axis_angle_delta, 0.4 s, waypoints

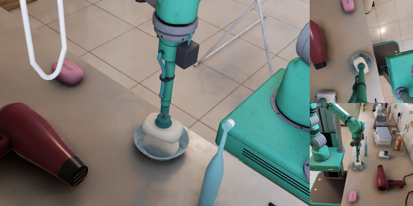R 214 366 877, 0 0 -100, -7 -100 0, 0. Camera -105 814 1425, 45 -59 -67, -75 -66 7

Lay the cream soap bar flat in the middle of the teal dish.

position: -0.1 0.1 -2.5
